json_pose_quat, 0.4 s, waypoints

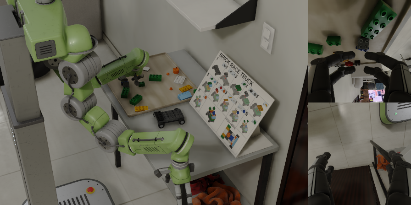R 312 -530 101, 0 0 -100, 14 99 0, 126, tips 18 -74 147, 18 74 147, -18 74 147, -18 -74 147. L 438 283 71, 2 61 -80, -99 11 6, 18, tips 18 17 131, 18 -17 131, -18 -16 131, -18 17 131. Base. Camera -258 -1593 1439, 32 73 -61, 91 -41 0
{"right": {"position": [0.312, -0.530, 0.101], "rotation": [0.001, -0.069, -0.998, -0.001], "gripper": 0.126, "thumb": [0.018, -0.074, 0.147], "index": [0.018, 0.074, 0.147], "middle": [-0.018, 0.074, 0.147], "ring": [-0.018, -0.074, 0.147]}, "left": {"position": [0.438, 0.283, 0.071], "rotation": [0.217, -0.625, 0.712, 0.235], "gripper": 0.018, "thumb": [0.018, 0.017, 0.131], "index": [0.018, -0.017, 0.131], "middle": [-0.018, -0.016, 0.131], "ring": [-0.018, 0.017, 0.131]}, "base": [0.000, 0.000, 0.000]}

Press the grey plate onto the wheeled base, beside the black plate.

{"right": {"position": [0.311, -0.529, 0.101]}, "left": {"position": [0.436, 0.285, 0.068], "rotation": [0.228, -0.615, 0.719, 0.231], "gripper": 0.032, "thumb": [0.018, 0.027, 0.132], "index": [0.018, -0.027, 0.131], "middle": [-0.018, -0.027, 0.131], "ring": [-0.018, 0.026, 0.131]}}
